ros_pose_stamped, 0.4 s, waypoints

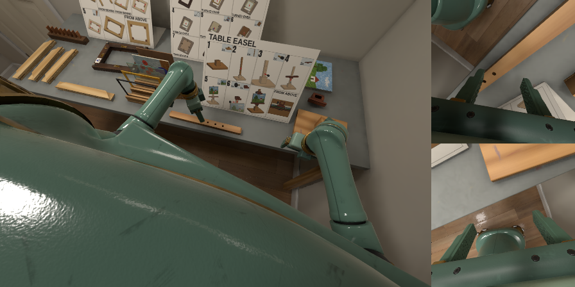R 435 -120 887, 24 2 -97, 9 -100 0, 96. L 405 292 869, 5 -21 -98, 69 71 -12, 62. Base. Head 30 66. Camera 81 30 1482, 35 20 -91, 50 -87 0
right_pose: {position: {x: 0.4349, y: -0.1201, z: 0.8869}, orientation: {x: -0.992, y: -0.042, z: -0.122, w: 0.007}}
right_gripper: {position: 0.0959}
left_pose: {position: {x: 0.4047, y: 0.2922, z: 0.8692}, orientation: {x: 0.370, y: 0.922, z: -0.089, w: 0.063}}
left_gripper: {position: 0.0623}
base: {forward: 0.0000, left: 0.0000, turn_left: 0.000}
head: {pan: 0.519, tilt: 1.155}

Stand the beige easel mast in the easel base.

right_pose: {position: {x: 0.5155, y: -0.1696, z: 0.9010}, orientation: {x: -0.966, y: -0.067, z: -0.250, w: 0.019}}
right_gripper: {position: 0.0914}
left_pose: {position: {x: 0.4109, y: 0.2460, z: 0.8708}, orientation: {x: 0.585, y: 0.789, z: -0.121, w: 0.142}}
left_gripper: {position: 0.0625}
